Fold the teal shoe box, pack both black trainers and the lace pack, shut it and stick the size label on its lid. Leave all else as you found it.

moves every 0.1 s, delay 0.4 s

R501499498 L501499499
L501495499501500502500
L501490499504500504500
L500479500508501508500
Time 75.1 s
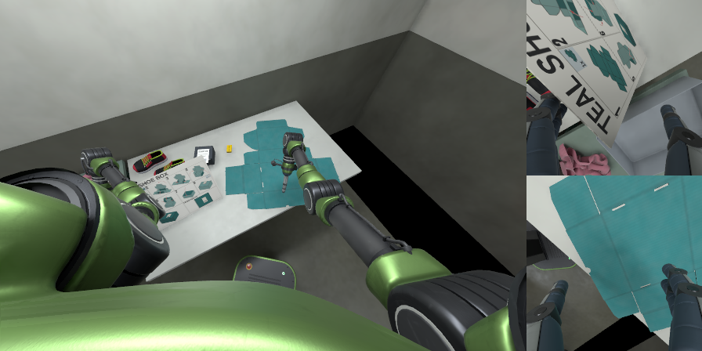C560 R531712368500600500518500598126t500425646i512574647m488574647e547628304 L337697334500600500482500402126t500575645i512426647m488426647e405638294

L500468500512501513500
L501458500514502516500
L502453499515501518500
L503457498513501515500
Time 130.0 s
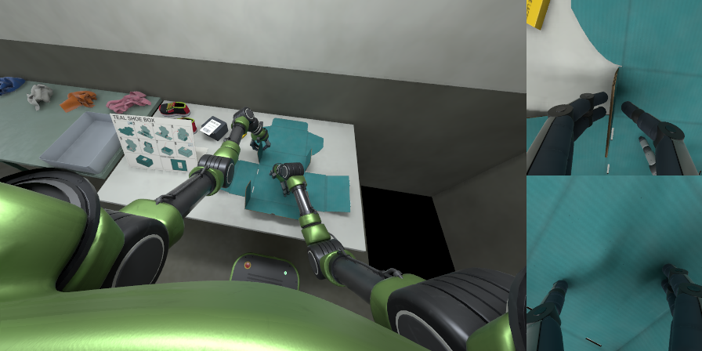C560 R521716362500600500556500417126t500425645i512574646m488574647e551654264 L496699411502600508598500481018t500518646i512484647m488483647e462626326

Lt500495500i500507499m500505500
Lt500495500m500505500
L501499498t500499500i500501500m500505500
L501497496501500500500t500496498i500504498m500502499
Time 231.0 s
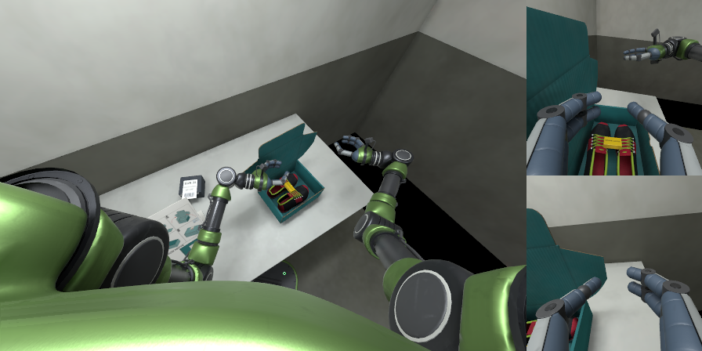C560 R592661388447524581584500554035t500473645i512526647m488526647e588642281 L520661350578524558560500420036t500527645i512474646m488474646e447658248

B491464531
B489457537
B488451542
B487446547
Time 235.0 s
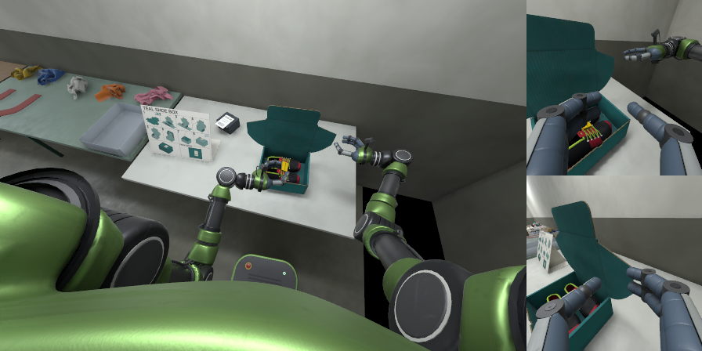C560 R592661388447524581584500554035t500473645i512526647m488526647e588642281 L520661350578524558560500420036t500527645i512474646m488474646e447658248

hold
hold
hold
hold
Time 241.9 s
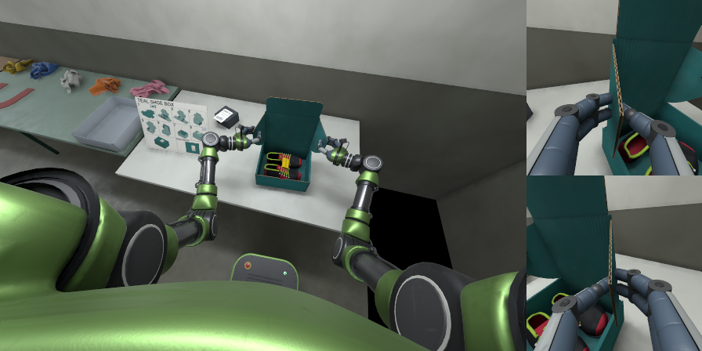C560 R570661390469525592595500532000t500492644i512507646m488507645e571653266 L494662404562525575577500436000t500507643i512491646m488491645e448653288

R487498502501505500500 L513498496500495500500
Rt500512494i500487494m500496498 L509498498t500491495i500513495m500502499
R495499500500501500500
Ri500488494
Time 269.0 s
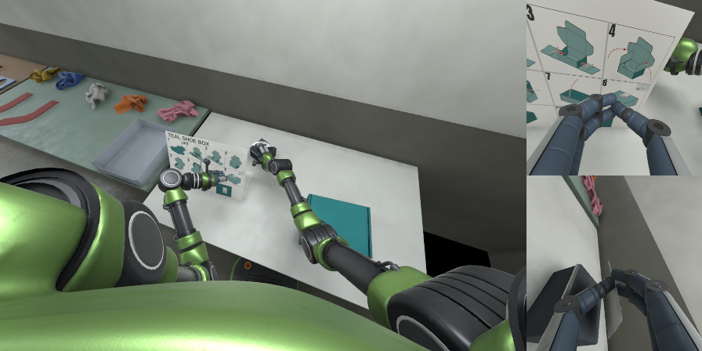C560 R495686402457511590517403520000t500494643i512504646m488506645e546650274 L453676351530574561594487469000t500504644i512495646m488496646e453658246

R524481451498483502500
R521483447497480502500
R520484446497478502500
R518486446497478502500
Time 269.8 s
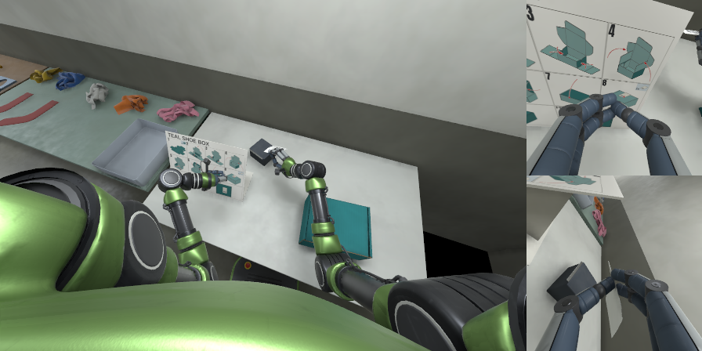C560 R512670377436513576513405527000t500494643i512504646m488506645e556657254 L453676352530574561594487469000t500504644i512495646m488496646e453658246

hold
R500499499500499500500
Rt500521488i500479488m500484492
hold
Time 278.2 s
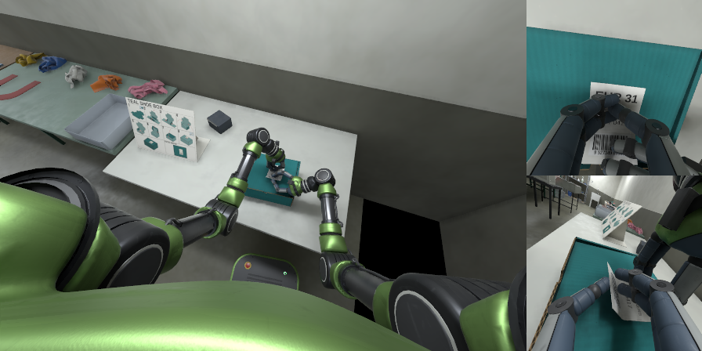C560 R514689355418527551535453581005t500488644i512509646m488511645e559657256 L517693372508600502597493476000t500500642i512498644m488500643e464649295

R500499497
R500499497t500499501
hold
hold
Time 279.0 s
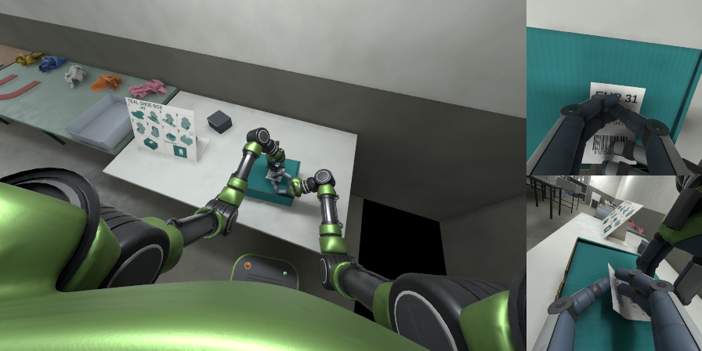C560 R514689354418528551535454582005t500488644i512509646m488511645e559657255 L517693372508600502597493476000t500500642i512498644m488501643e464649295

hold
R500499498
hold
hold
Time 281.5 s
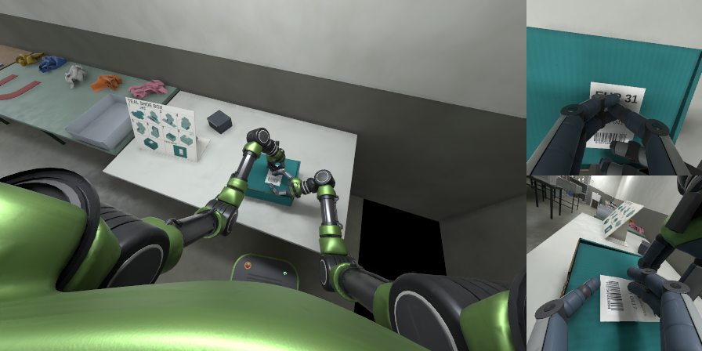C560 R513689353418528550535454581040t500470645i512528647m488528647e559657254 L517693372508600502597493476000t500500642i512498644m488501643e464649295

R512493488505500498500
R518490484506501497500
R523488483508503496500
R530487481509506495500
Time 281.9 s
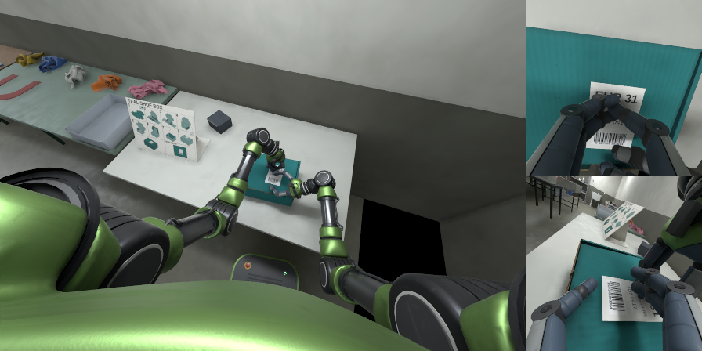C560 R514688352418528551534452581045t500468645i512531647m488531647e559657252 L517693372508600502597493476000t500500642i512498644m488501643e464649295

R534486480510508494500
R540484480511510493500
R544484481511511491500
R548483481511511490500
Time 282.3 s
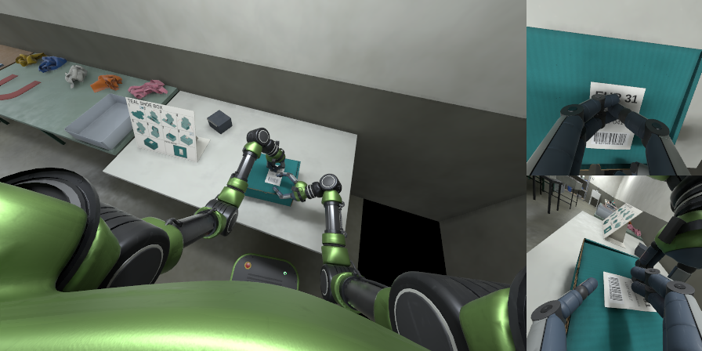C560 R519685347420527554533446577046t500468645i512531647m488531647e559658246 L517693372508600502597493476000t500500642i512498644m488501643e464649295

R551483481510512490500
R551483482510512490500
R548484483509511491500
R538487487508509492500
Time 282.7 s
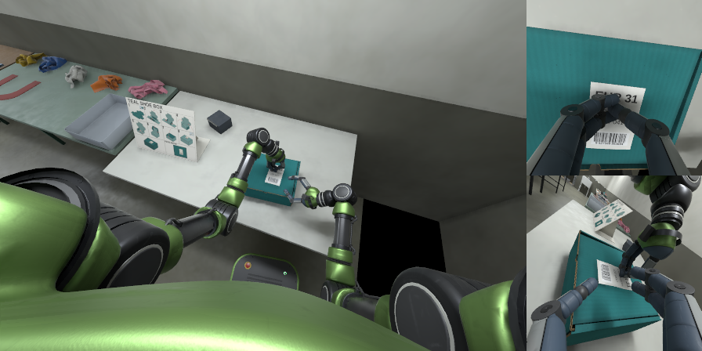C560 R532680341429526565536434566046t500468645i512531647m488531647e557659233 L517693372508600502597493476000t500500642i512498644m488501643e464649295

R528490491506506494500
R515495495
R507497498
R502499499500501500500
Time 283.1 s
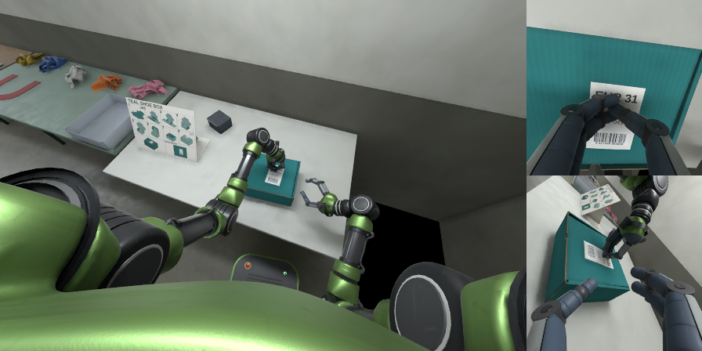C560 R550674335441525577536423552046t500468645i512531647m488531647e552658225 L517693372508600502597493476000t500500642i512498644m488501643e464649295

hold
hold
L500503497
L500499497
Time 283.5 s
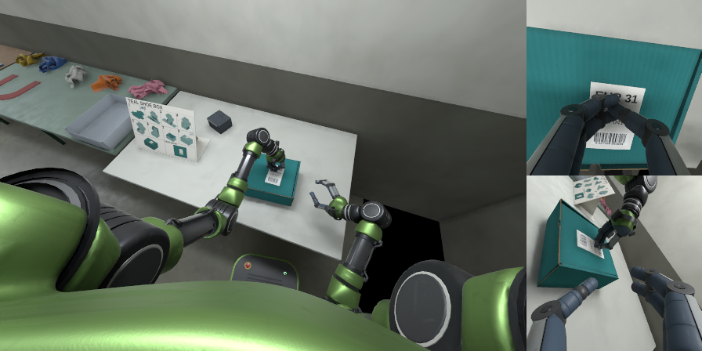C560 R558672333447524581534418546046t500468645i512531647m488531647e549657223 L517693372508600502597493476000t500500642i512498644m488501643e464649295

L500493495
L499487491
L498484484m500516491
L497486476
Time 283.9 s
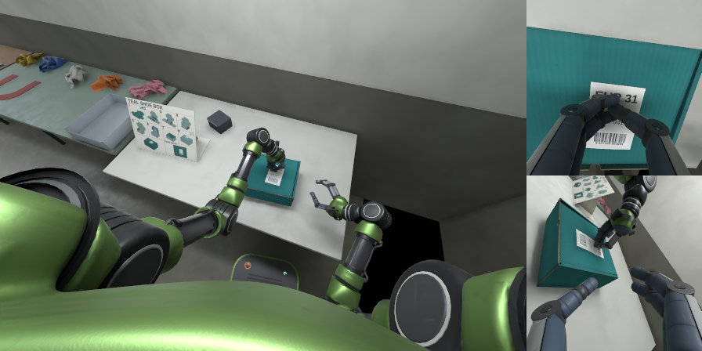C560 R558672333447524582534418546046t500468645i512531647m488531647e549657223 L517693372508600502597493476000t500500642i512498644m488501644e464649295

L497492470
R499500499 L496497468
L496504471
L496509477
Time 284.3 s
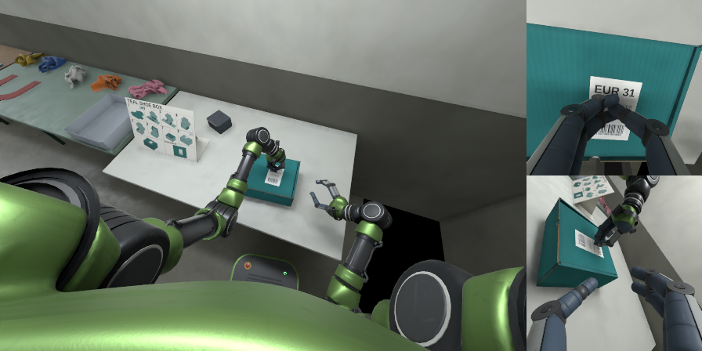C560 R557672333447524582535418546046t500468645i512531647m488531647e549657222 L516690369508600502597493476000t500500642i512498644m488500644e463650293

L497513485t500485492i500511495m500512494
L498514491t500491495i500506497m500506497
L499512496t500497499i500501500m500501500
L499509498t500503501i500496501m500497501
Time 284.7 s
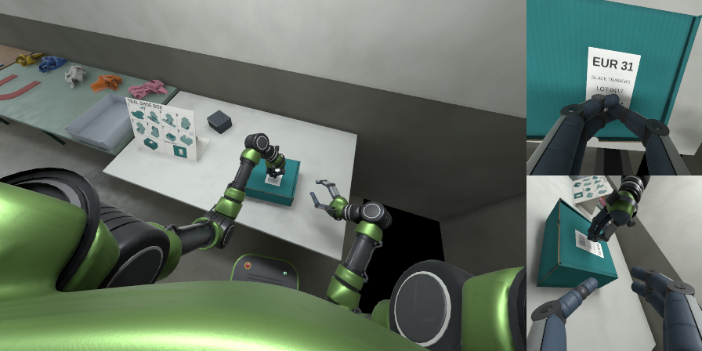C560 R557672333447524582535418546046t500468645i512531647m488531647e549657222 L515688359508600502597493476000t500500642i512498644m488500644e461653285

L500505499
Lt500497498i500501499m500501499
L500500499t500487493i500509496m500509496
L499496499t500485492i500510496m500511495
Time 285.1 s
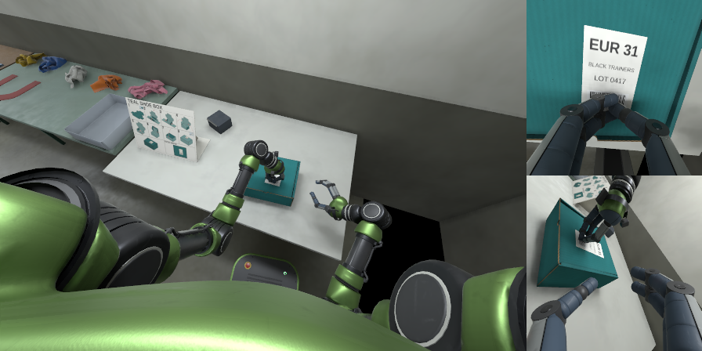C560 R557672333447524582535418546046t500468645i512531647m488531647e549657223 L515693355508600502597493476000t500501643i512497645m488499645e459655281

L499488499t500486492i500511495m500511495
L499481499t500486492m500512494
L500480499t500486491i500511494
L500484499t500484491i500512494m500513494
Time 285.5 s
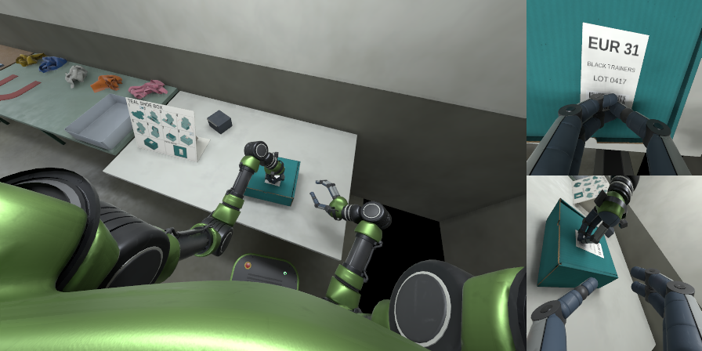C560 R557672333447524582535418546046t500468645i512531647m488531647e549657223 L515694356508600502597493476000t500502643i512496644m488499645e459655281

L500491499i500513494m500513494
Lt500483490m500514493
L500498500t500486491i500511494m500512493
Lt500492495i500506497m500507497
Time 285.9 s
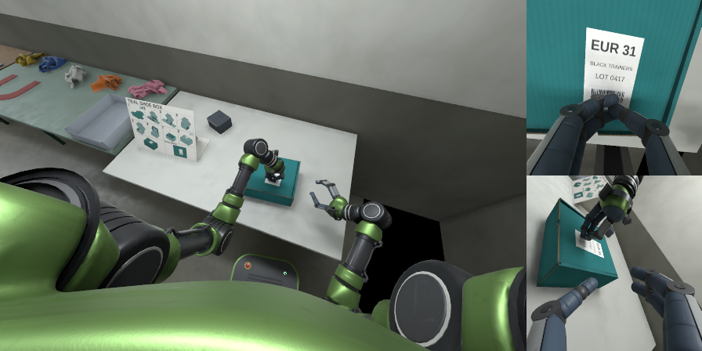C560 R557672333447524582535418546046t500468645i512531647m488531647e549657222 L515689355508600502597493476000t500500642i512497644m488500644e460655281

Lt500498498i500501499m500502499
L498499499t500501500i500498501m500498501
L492494501501500499500t500508502i500491502m500491502
L483489503503500498500t500522502i500480502m500478502
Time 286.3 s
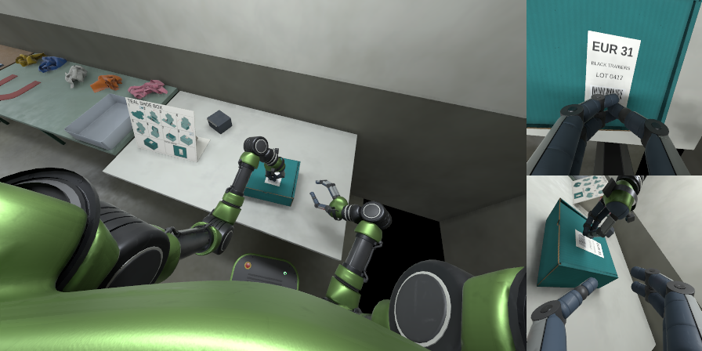C560 R557672333447524582535418546046t500468645i512531647m488531647e549657222 L515687355508600502597493476000t500500642i512497645m488500645e460654282

L468480506505500496500t500528502i500479502m500472502
L454474507507500495500t500526501i500478501m500476501
L442471507508499494500t500515500i500486500m500485500
L435472506509499494500
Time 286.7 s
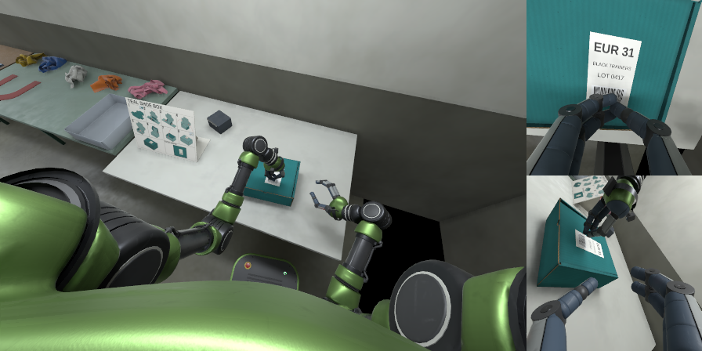C560 R557672333447524582535418546046t500468645i512531647m488531647e549657222 L514686356508600503597493476000t500504644i512493646m488496646e460654282

L431476504508498495500t500502500
L429478503508499495500i500499500
L430481502508499495500t500499500
L435483501508499495500
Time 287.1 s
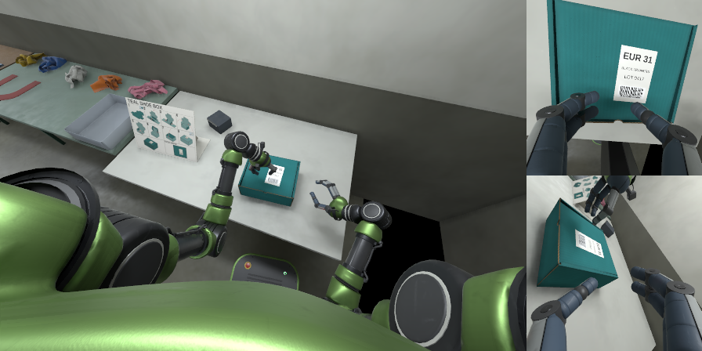C560 R557672333447524582535418546046t500468645i512531647m488531647e549657222 L498677358515598511596488476046t500533645i512470647m488470647e455656279

L448487501506499496500i500501499m500501499
L462490500504499498500t500499500
L479494500i500501500
hold
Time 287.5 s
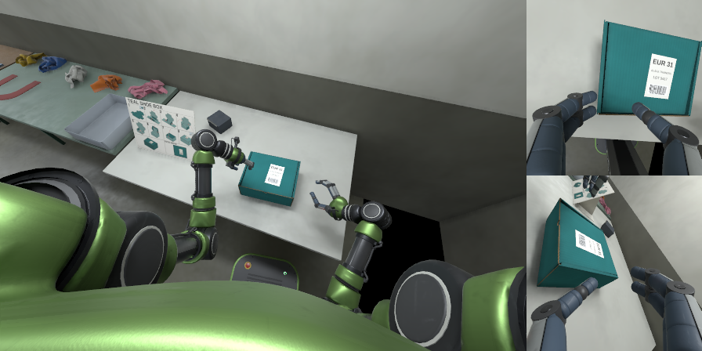C560 R558672333447524582535418546046t500468645i512531647m488531647e549657223 L474670360521595521596484476049t500533645i512468647m488468647e449657275

hold
hold
hold
hold
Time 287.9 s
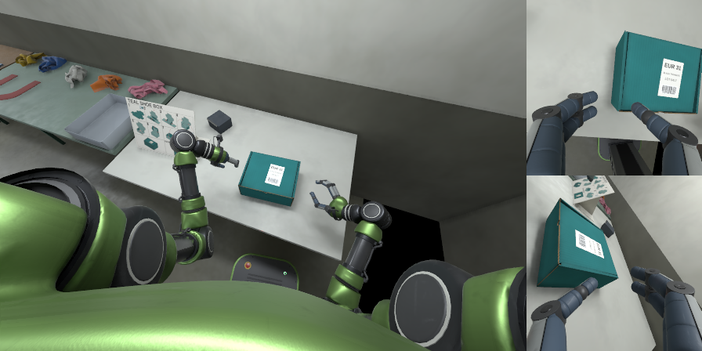C560 R558672333447524582534418546046t500468645i512531647m488531647e549657223 L462666361524594526595482476047t500533645i512469646m488469646e446657275

hold
hold
hold
hold
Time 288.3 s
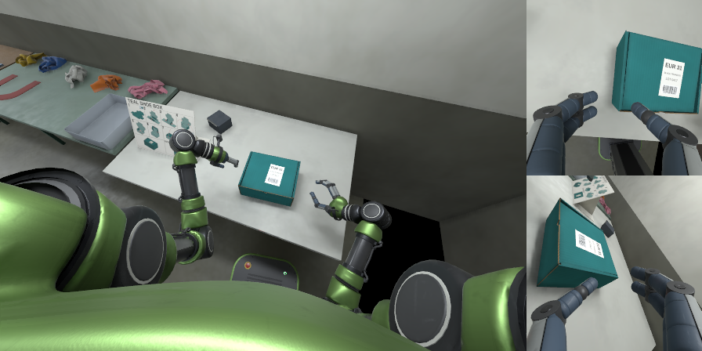C560 R558672333447524582534418546046t500468645i512531647m488531647e549657223 L462666361523594526595483476047t500532645i512469647m488469646e445657275

hold
hold
hold
hold
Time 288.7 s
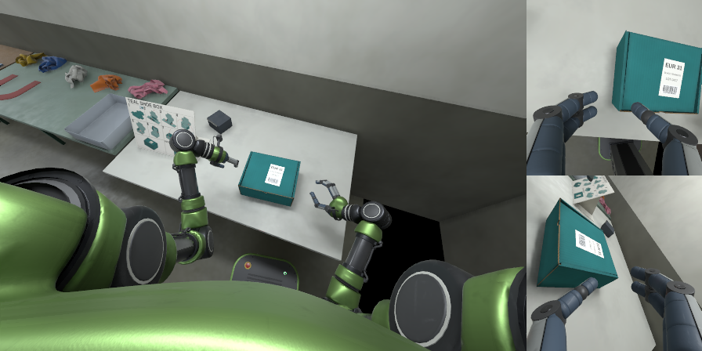C560 R558672333447524582534418546046t500468645i512531647m488531647e549657223 L462666361523594526596483476047t500532645i512469647m488469646e445657275

done
